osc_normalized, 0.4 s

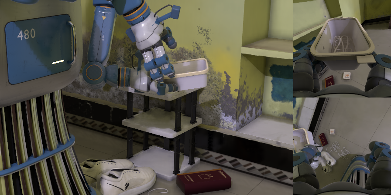R 344 234 603, 30 51 -81, 38 -84 -39, 100, tips 0 -62 116, 15 60 117, -15 60 117. L 212 457 477, 81 58 -5, 56 -80 -24, 65, tips 0 46 116, 15 -43 117, -15 -41 117. Camera 954 -709 844, -55 78 -29, 82 58 1

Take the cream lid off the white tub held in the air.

[-0.030, 0.364, 0.017, -0.132, 0.293, -0.128, -0.74, 0.000, 0.000, 0.000, 0.000, 0.000, 0.000, 0.000, 0.000, 0.000, 0.336, -0.428, 0.065, 0.126, 0.039, -0.387, 0.13, 0.000, 0.000, 0.000, 0.000, 0.000, 0.000, 0.000, 0.000, 0.000]
